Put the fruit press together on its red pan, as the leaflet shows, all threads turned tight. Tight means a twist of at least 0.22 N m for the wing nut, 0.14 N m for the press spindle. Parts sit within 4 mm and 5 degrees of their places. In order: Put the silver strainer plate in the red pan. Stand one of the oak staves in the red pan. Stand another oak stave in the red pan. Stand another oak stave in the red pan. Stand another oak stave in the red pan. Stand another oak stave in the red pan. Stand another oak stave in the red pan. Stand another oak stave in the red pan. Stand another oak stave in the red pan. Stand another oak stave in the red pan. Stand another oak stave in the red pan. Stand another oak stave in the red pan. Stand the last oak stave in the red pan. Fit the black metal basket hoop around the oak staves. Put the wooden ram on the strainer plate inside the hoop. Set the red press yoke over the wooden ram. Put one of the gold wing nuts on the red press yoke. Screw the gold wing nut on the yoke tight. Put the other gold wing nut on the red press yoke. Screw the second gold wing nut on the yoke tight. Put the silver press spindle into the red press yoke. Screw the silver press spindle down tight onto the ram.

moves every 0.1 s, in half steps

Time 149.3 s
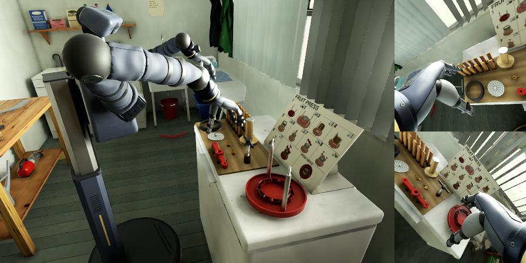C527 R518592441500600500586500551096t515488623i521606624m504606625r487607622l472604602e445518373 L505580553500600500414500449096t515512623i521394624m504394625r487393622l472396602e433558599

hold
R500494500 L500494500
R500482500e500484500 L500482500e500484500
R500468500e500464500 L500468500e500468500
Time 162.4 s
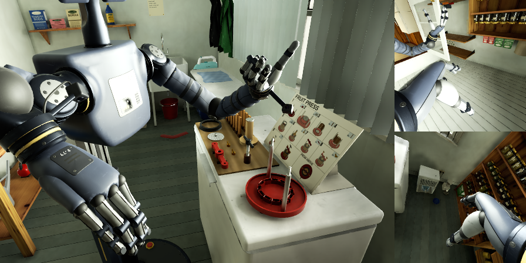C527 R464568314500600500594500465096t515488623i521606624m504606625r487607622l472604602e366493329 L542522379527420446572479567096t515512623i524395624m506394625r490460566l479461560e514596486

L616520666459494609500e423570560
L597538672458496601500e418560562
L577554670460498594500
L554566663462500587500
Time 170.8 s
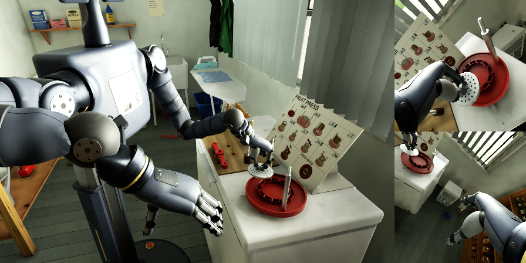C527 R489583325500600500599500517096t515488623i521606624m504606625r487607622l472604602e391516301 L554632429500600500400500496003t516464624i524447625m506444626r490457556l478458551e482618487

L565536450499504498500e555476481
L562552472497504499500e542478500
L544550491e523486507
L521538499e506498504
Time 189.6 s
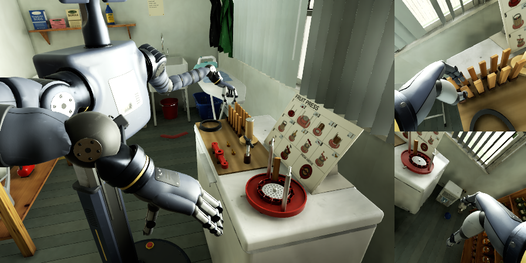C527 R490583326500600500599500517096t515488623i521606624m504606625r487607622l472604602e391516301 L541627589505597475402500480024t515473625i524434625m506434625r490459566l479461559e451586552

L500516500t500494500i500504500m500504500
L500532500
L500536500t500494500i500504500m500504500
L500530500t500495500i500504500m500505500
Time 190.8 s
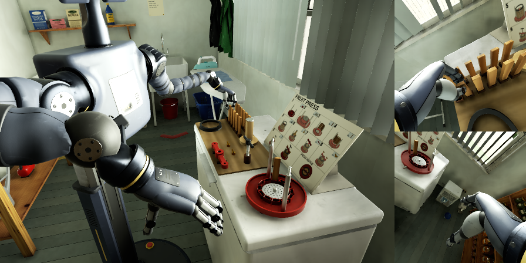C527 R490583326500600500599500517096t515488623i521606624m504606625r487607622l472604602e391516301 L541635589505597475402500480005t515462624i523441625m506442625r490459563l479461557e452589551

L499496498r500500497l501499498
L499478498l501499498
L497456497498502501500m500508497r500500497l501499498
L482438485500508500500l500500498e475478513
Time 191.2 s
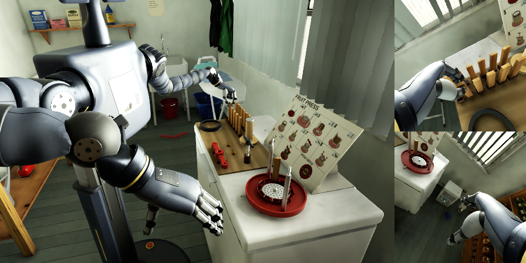C527 R490583326500600500599500517096t515488623i521606624m504606625r487607622l472604602e391516301 L541628588505596474402500481005t515462624i524442625m506442625r490459560l479459554e451587551

L466432467500514500500r500499497l500500498
L460438444501522502500
L466444425498526501500r500499498l500499498
L480456412498526501500
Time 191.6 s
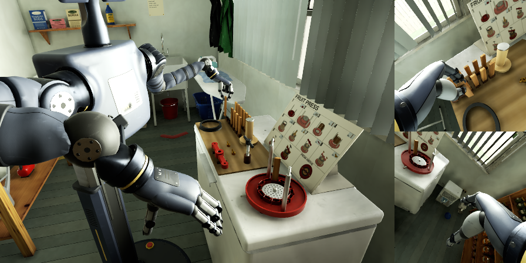C527 R489583326500600500599500517096t515488623i521606624m504606625r487607622l472604602e391516301 L533615575501597474400500498005t515462624i524442625m506442625r490459557l478459552e442585552

L497466404498526501500
L508472400498524501500r499499499l500499499
L514476398498524501500
L515478396498524501500
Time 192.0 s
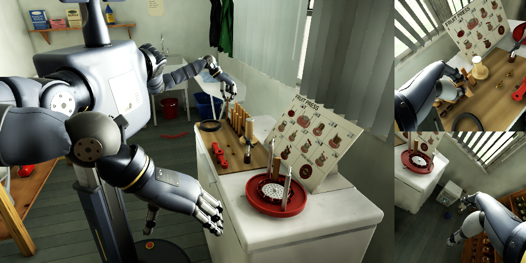C527 R490583326500600500599500517096t515488623i521606624m504606625r487607622l472604602e391516301 L534610555496597474401500514005t515462624i524442625m506442625r490458556l478458551e440586551

L516478397500522500500e515494506
L518480399499522498500e520490508
L518482399497522499500
L518482399498522501500
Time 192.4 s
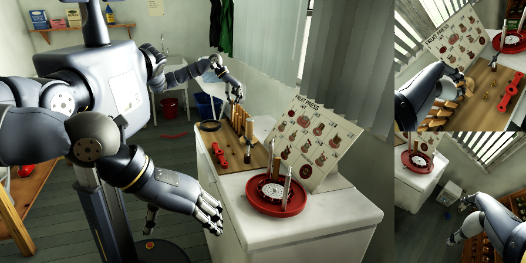C527 R489582326500600500599500517096t515488623i521606624m504606625r487607622l472604602e391516301 L538605530491597476406500533005t515462624i524442625m506442625r490458556l478458551e445585553

L518484399498522501500
L520486398500522500500
L520488398499522498500
L520490398497522499500
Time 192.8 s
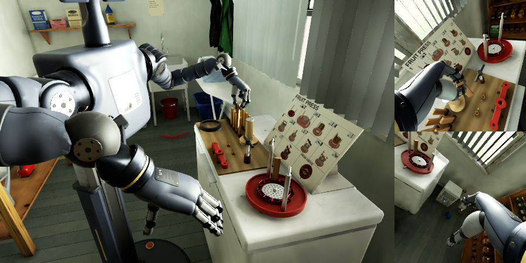C527 R490583326500600500599500517096t515488623i521606624m504606625r487607622l472604602e391516301 L543602507487597478413500549005t515462624i524442625m506442625r490458556l478458551e456581555

L520492398497522499500e566458513
L522494397497522499500
L521496402498520501500
L517496425500516500500
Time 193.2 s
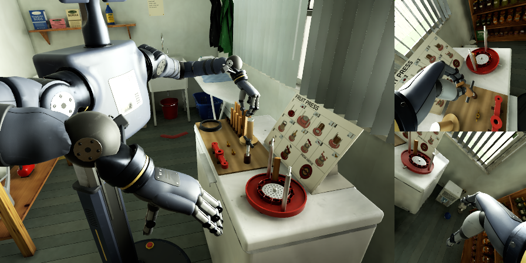C527 R490583326500600500599500517096t515488623i521606624m504606625r487607622l472604602e391516301 L547601485483596480422499562005t515462624i524442625m506442625r490458556l478458551e472569558

L512498449499512498500
L509500459497508499500
L508500461497506499500
L511500463497508499500e534488488
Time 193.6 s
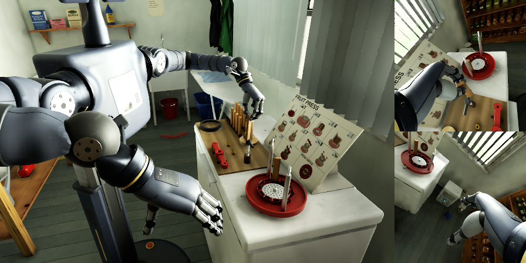C527 R489582326500600500599500517096t515488623i521606624m504606625r487607622l472604602e391516301 L549601476482597481426500568005t515462624i524442625m506442625r490458556l478458551e482557558

L514502455499510498500e536552471
L515506440500512500500e545588451
L515504433500514500500e548582443
L520506423499516498500
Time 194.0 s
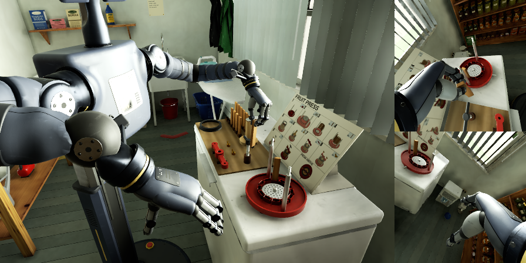C527 R490583326500600500599500517096t515488623i521606624m504606625r487607622l472604602e391516301 L552602463480596482433500575005t515462624i524442625m506442625r490458556l478458551e492571548

L524510409499520498500
L527514400500522500500
L529518399500522500500
L530524403499522498500
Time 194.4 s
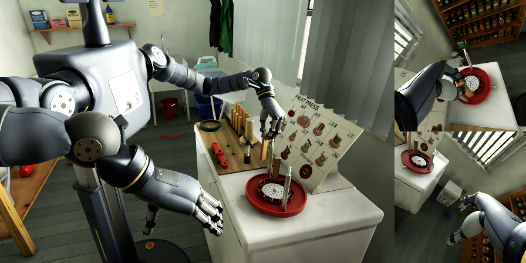C527 R490583326500600500599500517096t515488623i521606624m504606625r487607622l472604602e391516301 L559606441478596486447500585005t515462624i524442625m506442625r490458556l478458551e507583528

L532530407499522498500
L532534409499522498500
L535538410499522498500
L534540414497522499500
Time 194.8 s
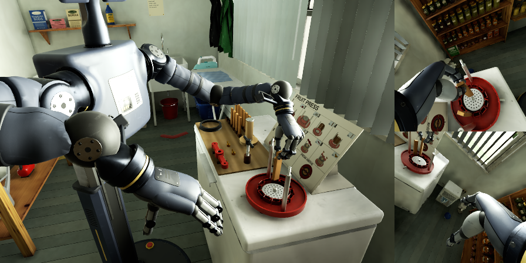C527 R489582326500600500599500517096t515488623i521606624m504606625r487607622l472604602e391516301 L566614421476596490463500593005t515462624i524442625m506442625r490458556l478458551e517587506

L534538419497520499500
L525536443499512498500
L512536473499506498500
L502526495
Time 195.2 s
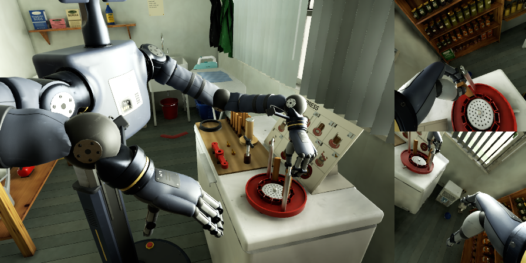C527 R490583325500600500599500517096t515488623i521606624m504606625r487607622l472604602e391516301 L570621410475597492472501596005t515462624i524442625m506442625r490458556l478458551e521587491

hold
Lt501485495m499509496r500499500
hold
hold
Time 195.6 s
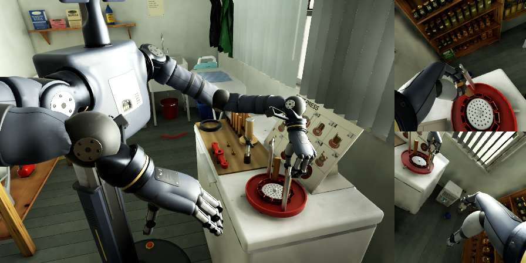C527 R490583326500600500599500517096t515488623i521606624m504606625r487607622l472604602e391516301 L570622410475597492472501596005t515463625i524442625m506443625r490457556l478458551e520587491

L500504500
L501508502
L501510502
L501510502498500501500
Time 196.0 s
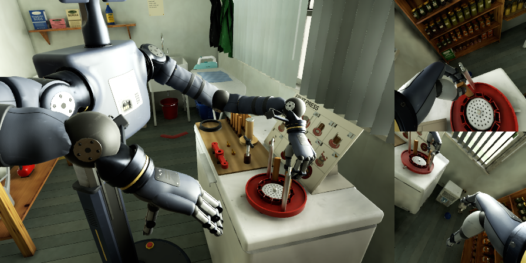C527 R490583326500600500599500517096t515488623i521606624m504606625r487607622l472604602e391516301 L570624410475597492472501596005t515463625i524442625m506443625r490457556l478458551e520588491

L501510502
L500510500
L498510501
L498512501
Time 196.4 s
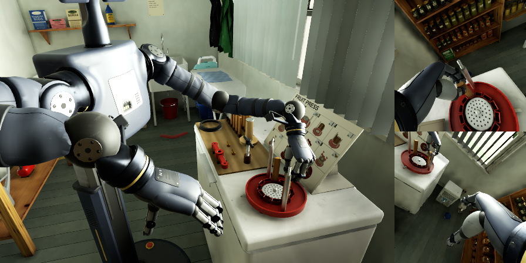C527 R490583326500600500599500517096t515488623i521606624m504606625r487607622l472604602e391516301 L570627410475596491472502596005t515463625i524442625m506443625r490457556l478458551e519589491

L500512500
L500510500
L500510500
L500512500
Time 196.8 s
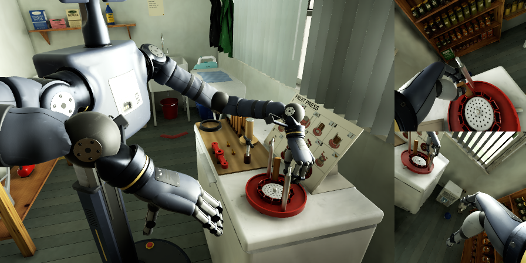C527 R490583326500600500599500517096t515488623i521606624m504606625r487607622l472604602e391516301 L570629410475596491471502596005t515463625i524442625m506443625r490457556l478458551e519589490

L500510500
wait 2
L500504500t500490497i499505499m500505498
Lt500498499i500501499m500501499
Lt500501500i500499500m500499500
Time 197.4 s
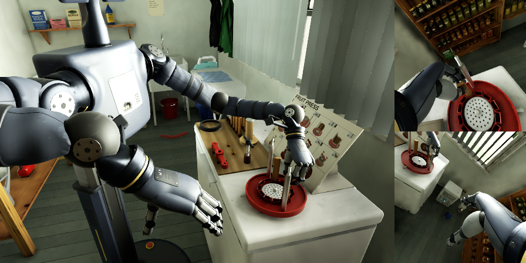C527 R489583326500600500599500517096t515488623i521606624m504606625r487607622l472604602e391516301 L570630410475596491472502596005t515463625i524442625m506443625r490457556l478458551e519590490

L501502502t500502500i500497500m500498500
L501500502t500503500i500496500m500496500
L500494500t500506500i500495500m500495500r500500501l500500501
L500476500t500508500i500494500m500493500r500502503l501502503
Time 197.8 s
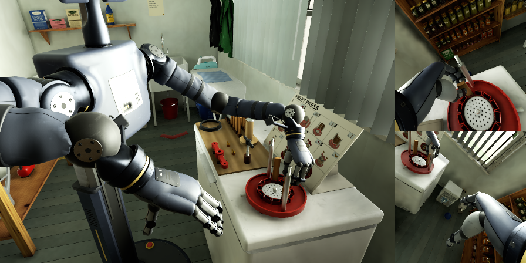C527 R490583326500600500599500517096t515488623i521606624m504606625r487607622l472604602e391516301 L571630411475596491472502596012t515466625i524439625m506439625r490457556l478458551e518590490

L501456504500498500500i500496500r500501503l501503504
L512440521502490499500r500502506l500501503
L522428541503482497500t500501500l500501502
L528426558505474496500r500500504l500500502
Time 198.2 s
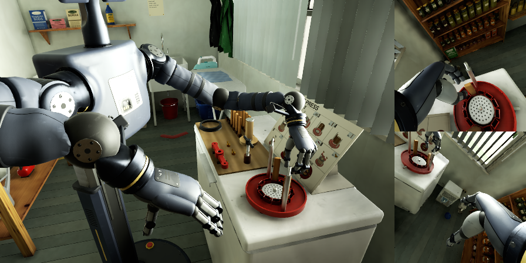C527 R490583325500600500599500517096t515488623i521606624m504606625r487607622l472604602e391516301 L573617415477597490465501593024t515473625i524434625m506433625r490459562l478460555e520586495

L525436572506470498500r500500502
L511454587506468498500r500500502l501500502
L497472596506466498500r500500502
L488488601506468498500r500500502l500500502
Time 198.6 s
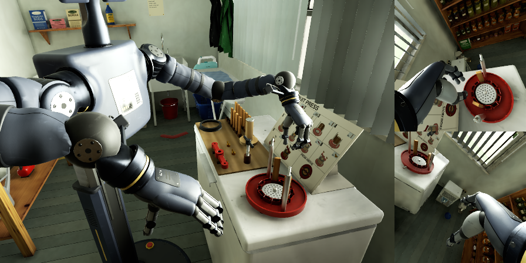C527 R490583326500600500599500517096t515488623i521606624m504606625r487607622l472604602e391516301 L576607434482598490442498582024t515473625i524434625m506433625r490459565l478460557e517583511

L484498601506470498500l500500502e456488595
L479506600506470498500
L477510601506472498500
L477510599506472498500
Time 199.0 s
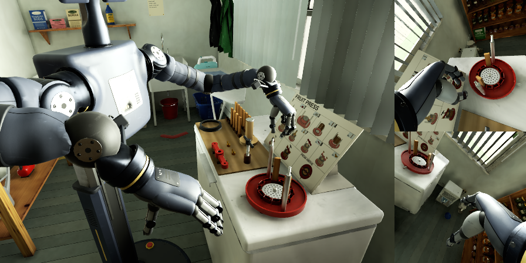C527 R490583326500600500599500517096t515488623i521606624m504606625r487607622l472604602e391516301 L572607456486599490425496566024t515473625i524434625m506433625r490459566l478461559e506580532

L477510599506472498500
L475512601504472499500
L475512601504472499500
L477512601506472498500
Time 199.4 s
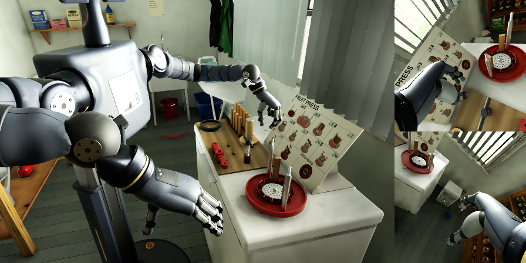C527 R490583326500600500599500517096t515488623i521606624m504606625r487607622l472604602e391516301 L567610479490599490412496548024t515473625i524434625m506433625r490459566l478460559e492568550

L477512599506472498500
L477510588506474498500
L480510579506476498500e490314508
L481510580504476499500
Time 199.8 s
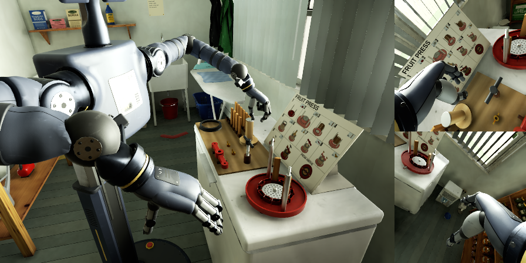C527 R489582326500600500599500517096t515488623i521606624m504606625r487607622l472604602e391516301 L562612499494600493404496529024t515473625i524434625m506433625r490459566l478460559e485533558

L480510596506474498500
L475512601506472498500
L475514601506470498500
L475518601506470498500
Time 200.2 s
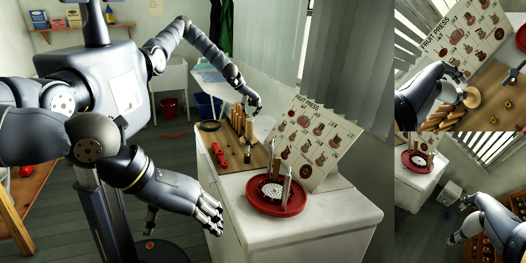C527 R490583325500600500599500517096t515488623i521606624m504606625r487607622l472604602e391516302 L558614517497600495401497511024t515473625i524434625m506433625r490459566l478460559e479517556

L477522599506470498500
L478530590506470498500
L477538582506472498500
L481542561504480499500
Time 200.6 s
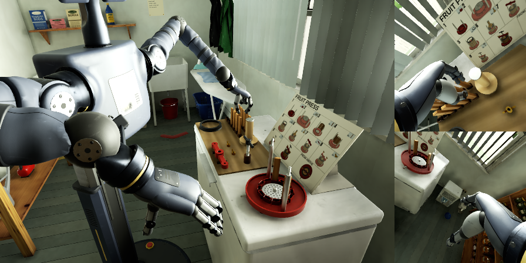C527 R489583326500600500599500517096t515488623i521606624m504606625r487607622l472604602e391516302 L552621541499600499401499486024t515473625i524434625m506433625r490459566l478460559e473518559

L488538534504488499500
L496528512
hold
L500502500
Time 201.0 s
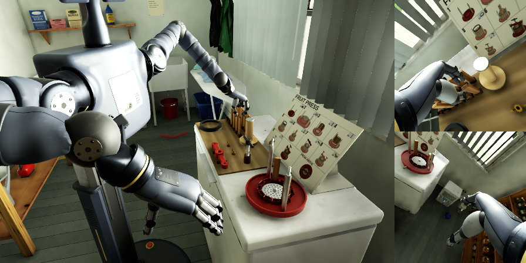C527 R490582326500600500599500517096t515488623i521606624m504606625r487607622l472604602e391516302 L550627546500600500402500480024t515473625i524434625m506433625r490459566l478460559e473522560

hold
hold
L500516500500498500500t500494500i500504500m501505500
L502532499
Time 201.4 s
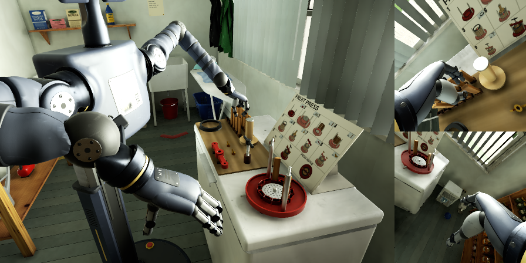C527 R489583326500600500599500517096t515488623i521606624m504606625r487607622l472604602e391516302 L550629545500600500402500480023t515472625i524435625m506434625r490459566l478460559e473523560

L504534499t500494500i500504500m500505500
L502528499t500494500i500504500m500505500
L500516500t500495500i500504500m500505500
Lt500494500i500504500m500505500
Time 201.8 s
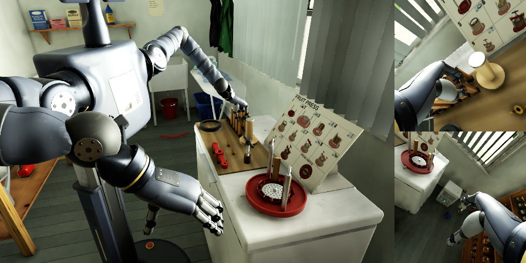C527 R490583326500600500599500517096t515488623i521606624m504606625r487607622l472604602e391516302 L550635545500600500402500479009t515464625i524440625m507441626r490459566l478460559e475528561

Lt500498499i500505500
Lt500497499i499500500m500502499
L500500500t501491497i499502499m500504498r500500499l501500499
Lt502484495i498504498m499506497r500500497l501500497
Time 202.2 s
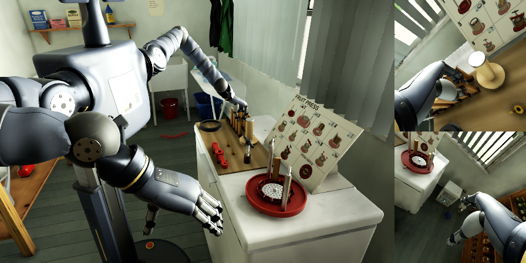C527 R490583326500600500599500517096t515488623i521606624m504606625r487607622l472604602e391516302 L550635545500600500402500480007t515464625i524441625m507443626r490459566l478460559e475528561

Lt502482493i499507497m499507496
Lt502483494m499508496r500500497
L500496500i499508497r500500497l501500498
L500478500t501485495l501499498
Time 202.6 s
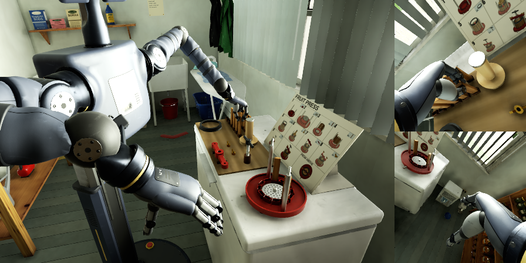C527 R489583326500600500599500517096t515488623i521606624m504606625r487607622l472604602e391516302 L550634545500600500402500479005t515462624i524441625m506442625r490460562l479460556e475528561

L498460494r500500497l500499498
L492452469498506501500
L486450439500512500500r500499497l500500498
L483458419500514500500
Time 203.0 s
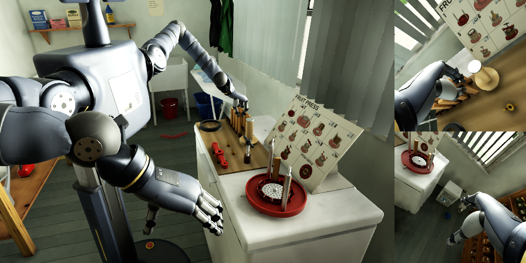C527 R490582326500600500599500517096t515488623i521606624m504606625r487607622l472604602e391516302 L549625539500600500401500484005t515462624i524442625m506443625r490459559l479459554e472521560

L481466407500516500500r500499497l500499498
L480470403500518500500
L480470403498518501500
L482470403498518501500r500499499l500499499
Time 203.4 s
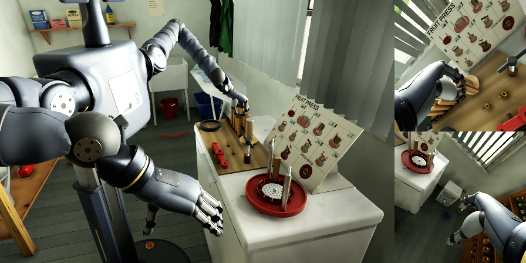C527 R490583326500600500599500517096t515488623i521606624m504606625r487607622l472604602e391516302 L545618520500600500400500495005t515462624i524442625m506443625r490458557l478459552e472520560

L484472402500520500500
L485474401500520500500
L490474402500518500500
L497478399500520500500
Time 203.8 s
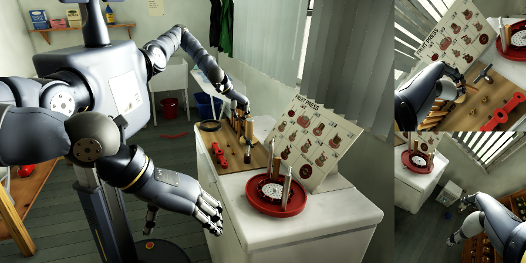C527 R489583326500600500599500517096t515488623i521606624m504606625r487607622l472604602e391516302 L542611495500600501401500511005t515462624i524442625m506443625r490458556l478458551e477528560

L504482399498520501500
L512486399498520501500
L519490401499520498500
L528494402499522498500
